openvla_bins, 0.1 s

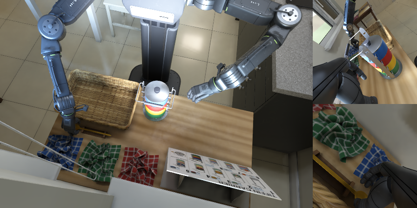R -392 114 1048, 1 18 98, -22 96 -17, 30, tips 13 18 104, 20 61 105, 5 61 105, -8 34 56, -18 33 50. L 173 -31 930, -4 42 91, 99 -10 9, 26, tips 13 -13 105, 13 -66 105, 6 -37 62, -8 -34 56, -18 -33 50. Base. Camera 1069, 4 -42 -91

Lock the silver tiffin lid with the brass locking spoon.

128 129 131 128 128 128 97 128 128 128 128 128 128 128 128 128 128 128 128 128 128 128 128 128 128 128 128 128 81 128 128 128 128 128 128 128 128 128 128 128 128 128 128 128 128 128 128
